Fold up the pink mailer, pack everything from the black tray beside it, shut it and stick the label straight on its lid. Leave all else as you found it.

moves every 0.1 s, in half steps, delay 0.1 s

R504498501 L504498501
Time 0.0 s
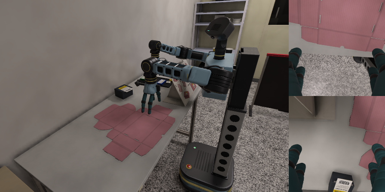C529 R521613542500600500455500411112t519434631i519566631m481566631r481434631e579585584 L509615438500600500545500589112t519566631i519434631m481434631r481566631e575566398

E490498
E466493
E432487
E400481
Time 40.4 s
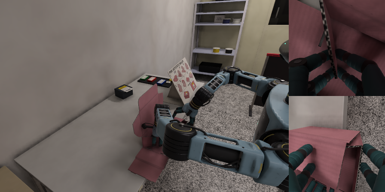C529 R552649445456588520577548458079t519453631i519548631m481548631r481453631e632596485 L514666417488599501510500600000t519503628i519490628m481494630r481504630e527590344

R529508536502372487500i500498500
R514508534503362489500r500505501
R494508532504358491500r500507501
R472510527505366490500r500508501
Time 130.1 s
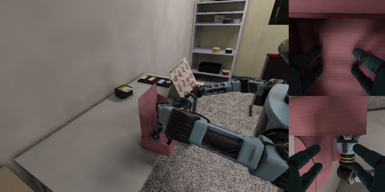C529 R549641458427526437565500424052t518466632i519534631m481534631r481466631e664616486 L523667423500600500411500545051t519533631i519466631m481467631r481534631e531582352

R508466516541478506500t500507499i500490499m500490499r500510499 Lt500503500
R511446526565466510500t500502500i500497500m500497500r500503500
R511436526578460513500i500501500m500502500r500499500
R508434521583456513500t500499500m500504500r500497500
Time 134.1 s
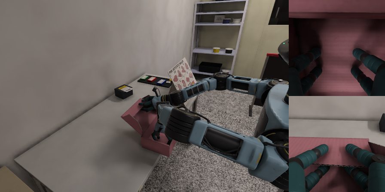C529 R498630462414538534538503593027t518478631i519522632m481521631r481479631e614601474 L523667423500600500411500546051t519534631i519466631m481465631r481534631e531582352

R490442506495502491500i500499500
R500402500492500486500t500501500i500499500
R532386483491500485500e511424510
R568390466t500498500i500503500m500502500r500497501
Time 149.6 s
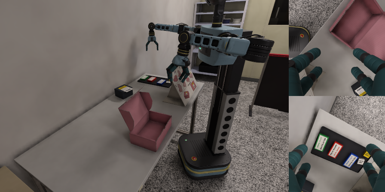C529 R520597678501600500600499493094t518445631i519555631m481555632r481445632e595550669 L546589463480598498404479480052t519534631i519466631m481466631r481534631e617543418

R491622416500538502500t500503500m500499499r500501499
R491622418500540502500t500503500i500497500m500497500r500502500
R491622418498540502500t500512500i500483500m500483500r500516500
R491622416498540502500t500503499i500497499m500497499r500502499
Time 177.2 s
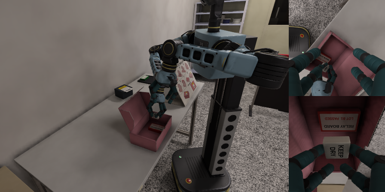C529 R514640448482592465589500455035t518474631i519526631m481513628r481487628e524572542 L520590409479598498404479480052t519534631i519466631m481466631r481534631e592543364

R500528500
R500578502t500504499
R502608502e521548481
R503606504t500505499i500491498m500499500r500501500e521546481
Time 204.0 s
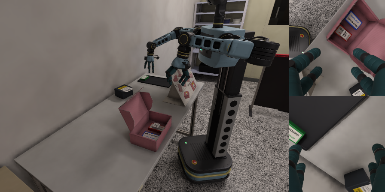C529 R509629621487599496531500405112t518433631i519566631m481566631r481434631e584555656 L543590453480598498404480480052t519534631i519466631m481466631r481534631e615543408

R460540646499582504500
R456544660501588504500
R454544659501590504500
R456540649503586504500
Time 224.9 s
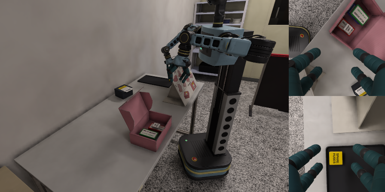C529 R569642636533592479447500415052t518466631i519534631m481534631r481466631e610551670 L546589462479598498404479481052t519534631i519466631m481466631r481534631e617543416

R504590499
R504576499
R501550492
R494526485
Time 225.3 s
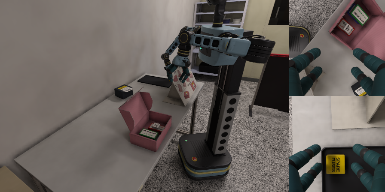C529 R569658636534592479448500415052t518466631i519534631m481534631r481466631e603557669 L545590462480598498404480481052t519534631i519466631m481466631r481534631e617543416

R492514481
R490514483
R494514487
R497512492t500512500i500488500m500488500r500512500
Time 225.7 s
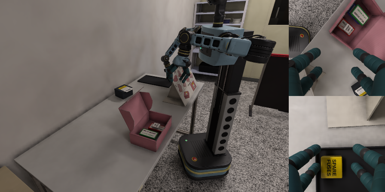C529 R568663633533592481448501415052t518466631i519534631m481534631r481461631e600560668 L546590462479598498404479481052t519534631i519466631m481466631r481534631e617543416

Rr500513501
Rt500511500i500489500m500489500
hold
hold
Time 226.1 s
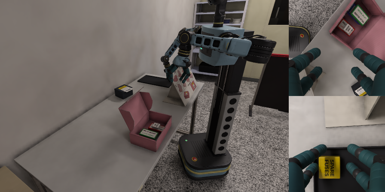C529 R568663633534592482447503415030t518477631i519524631m481523631r481458631e599560668 L546590461479598498404479481052t519534631i519466631m481466631r481534631e617543416

Rr500502501
Rt500504499i500494498m500494498r500508500
R500510498t500507498i500489497m500489497r500514500
Rt500508497i500487495m500487495r500518499
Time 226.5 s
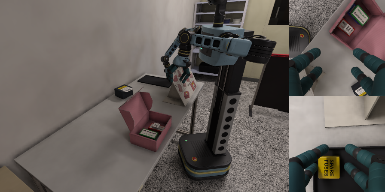C529 R568663632534592482447503415024t518480631i519521631m481520631r481457630e599560668 L546590461479598498404479481052t519534631i519466631m481466631r481534631e617543416

Ri500490497m500491497r500519499
Rt500504499i500493498m500493498r500519499
Rm500495499
Rt500491503i500513504m500511503r500521501
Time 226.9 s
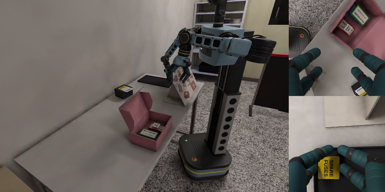C529 R568663633534592482447503415004t518488628i519508627m481511628r481458630e599560668 L546590461479598498404479481052t519534631i519466631m481466631r481534631e617543416

Rm500513503r500524501
Rm500514503r500527500
Rm500506501r500530498
Rm500500501r500534496
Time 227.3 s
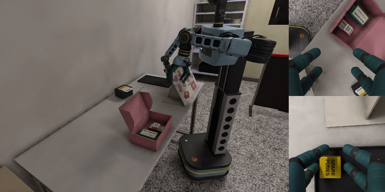C529 R568663633534593483447503415023t518480631i519519631m481521631r481460632e599560668 L546590461479598498404479481052t519534631i519466631m481466631r481534631e617543416

Rm500498500r500531496
Rm500493499r500517497
Rm500490498r500514496
Rm500487498
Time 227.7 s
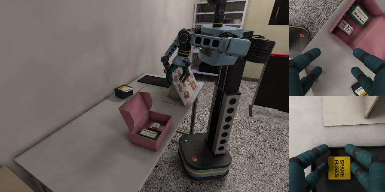C529 R567664632533592480448500415025t518479631i519521631m481530633r481479632e599560668 L545590462480598498404480481052t519534631i519466631m481466631r481534631e617543416

R502496500m500485497
R502468502m500483497
R498432500500494500500m500482496
R478396495500468500500m500480495
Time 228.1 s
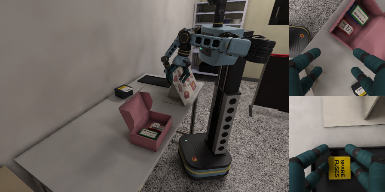C529 R568663632533592480448500415025t518479631i519521631m481530633r481480632e600560668 L546590462479598498404479481052t519534631i519466631m481466631r481534631e617543416

R458380484500438500500m500479495r500512495
R439378474500416498500m500478494
R428386462500408498500m500477494
R420396449500404498500m500477493r500515495e411514472
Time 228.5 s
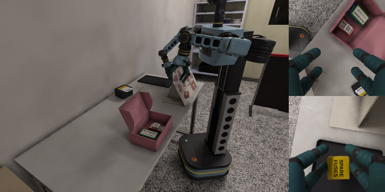C529 R562645631537592489473500404026t518479631i519521631m481527632r481477632e600557669 L546589462479598498404479481052t519534631i519466631m481466631r481534631e617543416

R413404438500402498500m500477492r500517494
R413408426502402500500m500477492
R416412414502402500500m500477492r500519494
R424416405502404500500m500477492r500521493
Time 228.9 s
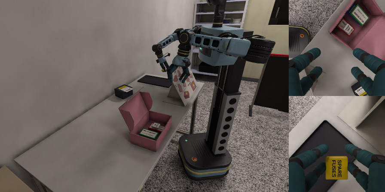C529 R550630623538592507521499402026t518479631i519521631m481525632r481474632e585559663 L546590462480598498404480481052t519534631i519466631m481466631r481534631e617543416

R435418397500404500500m500476492e394486420
R446418390500404500500r500522492e400458414
R455416383500404500500m500475491r500523492e409424407 Le500496500
R463416380500404502500m500475491r500524492e420398401
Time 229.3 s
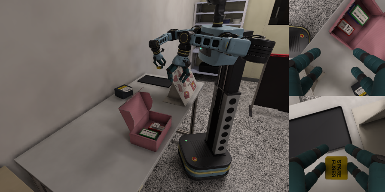C529 R536615605526592529575499433026t518479631i519521631m481524632r481474632e567557651 L545589462480598498404479481052t519534631i519466631m481466631r481534631e617543416

R468418377500404502500r500525491e435384393
R472424373500404502500m500474490r500526491e450396389
R475432370500404500500m500473490r500527491e464412390
R479444368500406500500r500528490e474432392
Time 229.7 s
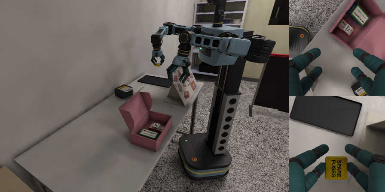C529 R529601584506592538599500484026t518479631i519521631m481524632r481474632e555540633 L546590461480598498404480481052t519534631i519466631m481466631r481534631e618543416

R485454367500408500500m500472490r500529490e480452394
R494464362498408502500m500472489r500529489e485470401
R505470357498408502500m500471489r500530489e488482404
R517474351496408501500r500531488
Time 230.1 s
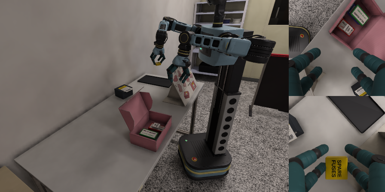C529 R525593562486592537593499538026t518479631i519521631m481524632r481474632e551530615 L546590461480598498404480481052t519534631i519466631m481466631r481534631e617543416

R528476344496408501500m500470488
R537482339496408499500r500532487
R540488346498414500500m500469487r500533487
R533494389498438500500
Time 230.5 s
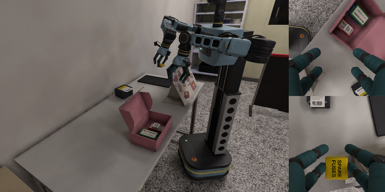C529 R528589535469592525560499580026t518479631i519521631m481524632r481474632e550528598 L546590461480598498404480481052t519534631i519466631m481466631r481534631e617543416

R520498442m500468487r500534486
Rm500467486r500535485
hold
Rr500536484
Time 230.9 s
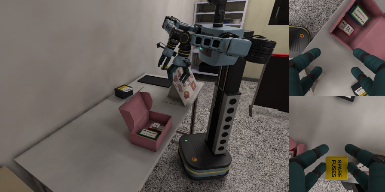C529 R532588521464592516537499593026t518479631i519521631m481524632r481475632e551529589 L546590461479598498404479481052t519534631i519466631m481466631r481534631e617543416

R502498502m500466485r500537484
hold
Rm500465484r500538483
R502498502m500464484
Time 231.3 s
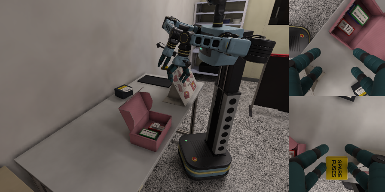C529 R532588521464592515537500593026t518479631i519521631m481524632r481475632e551529589 L546590461479598498404480481052t519534631i519466631m481466631r481534631e617543416

Rm500464483r500539482
hold
Rm500463482r500540481
Rm500462482
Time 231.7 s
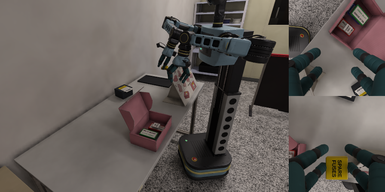C529 R532588521464592515537500593026t518479631i519521631m481524632r481475632e551529589 L546590461479598498404479481052t519534631i519466631m481466631r481534631e617543416

hold
Rm500461481r500540480
hold
Rm500461480 B500501499
Rm500460480 B500503498
B500505498
B500506497
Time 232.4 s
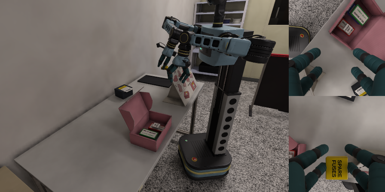C529 R532588521464592515537500593026t518479631i519521631m481524632r481475632e552529589 L545590461479598498404479481052t519534631i519466631m481466631r481534631e617543416

B500507496
B500508495
B500509495
B500510495
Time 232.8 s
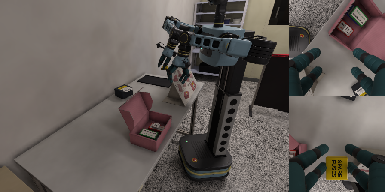C529 R532588519464592515538500593026t518479631i519521631m481524632r481475632e552529587 L545590459479598498404480482052t519534631i519466631m481466631r481534631e616543413

B500511494
B500511494
B500511494
B500511494
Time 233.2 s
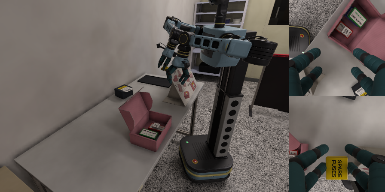C529 R532588516464592516540500592026t518479631i519521631m481524632r481475632e553529584 L544590456479598499404479484052t519534631i519466631m481466631r481534631e614543409

B501510494
B501509495
B500509495
B500508495
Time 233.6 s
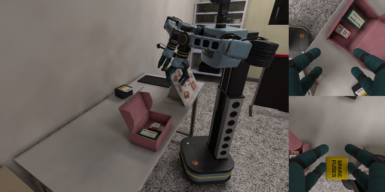C529 R531588514464592516541500591026t518479631i519521631m481524632r481475632e554529581 L543590454479598499403479485052t519534631i519466631m481466631r481534631e612543406

B500507496
B500505498
B500504498
hold
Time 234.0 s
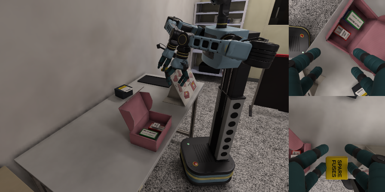C529 R531588512465592517542500591026t518479631i519521631m481524632r481475632e555529579 L542590452479598499403479486052t519534631i519466631m481466631r481534631e611543403

hold
B500501499
B500502499
B500504498
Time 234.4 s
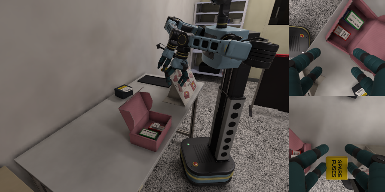C529 R531588512465592517542500591026t518479631i519521631m481524632r481475632e555529579 L541590452479598499403480486052t519534631i519466631m481466631r481534631e610543402

B500506497
B500507496
B500508496
B500509495
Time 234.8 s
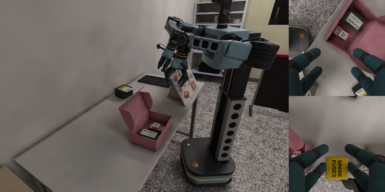C529 R531588510465592517543500590026t518479631i519521631m481524632r481475632e555529577 L541590450479598500403479487052t519534631i519466631m481466631r481534631e610543400

B500510495
B500510494
B500510494
B500511494
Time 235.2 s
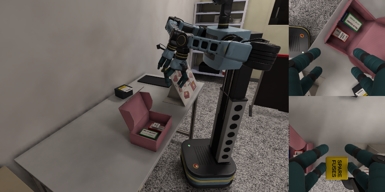C529 R531588508465592518544500590026t518479631i519521631m481524632r481475632e556529575 L540590448479598500403479489052t519534631i519466631m481466631r481534631e608543397

B500511494
B500511494
B500510494
B500509495
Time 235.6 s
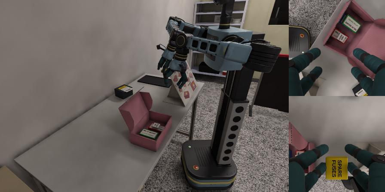C529 R531588505465592518546500589026t518479631i519521631m481524632r481475632e557529571 L539590445479598500403480490052t519534631i519466631m481466631r481534631e605543393

B500508495
B500507496
B500506497
B500505498
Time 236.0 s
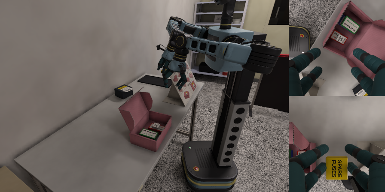C529 R530588504466592519547500588026t518479631i519521631m481524632r481475632e558529569 L537590443479598500402479492052t519534631i519466631m481466631r481534631e604543390

B500504498
hold
B500501499
B500501499
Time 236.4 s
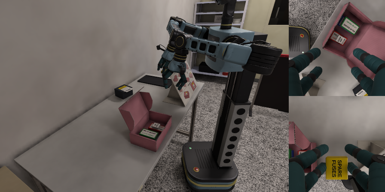C529 R530588502466592519548500588026t518479631i519521631m481524632r481475632e558529568 L537590442479598501402480492052t519534631i519466631m481466631r481534631e603543389

B500503498
B500504498
B500506497
B500507496
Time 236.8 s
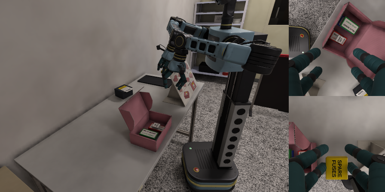C529 R530588502466592519548500588026t518479631i519521631m481524632r481475632e558529567 L537590442479598501402479493052t519534631i519466631m481466631r481534631e602543388

B501509495
B501509495
B500510495
B500510494
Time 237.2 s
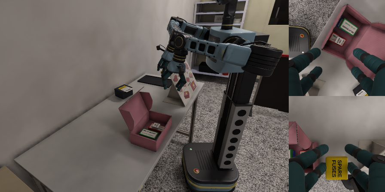C529 R530588500466592520549500587026t518479631i519521631m481524632r481475632e559529565 L536590440479598501402479494052t519534631i519466631m481466631r481534631e600543385

B500511494
B500511494
B500511494
B500510494
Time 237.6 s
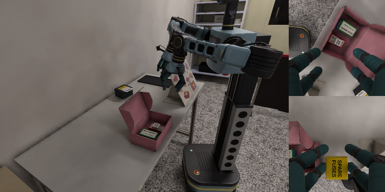C529 R529588498466592520551500586026t518479631i519521631m481524632r481475632e559529562 L534590437479598501402479495052t519534631i519466631m481466631r481534631e598543381

B500509495
B500508496
B500508496
B500506496
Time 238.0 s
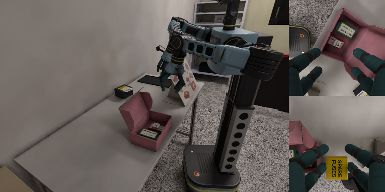C529 R529588495467592521552500585026t518479631i519521631m481524632r481475632e560529559 L533590434479598502402480497052t519534631i519466631m481466631r481534631e596543378

B500505497
hold
B500502499
hold
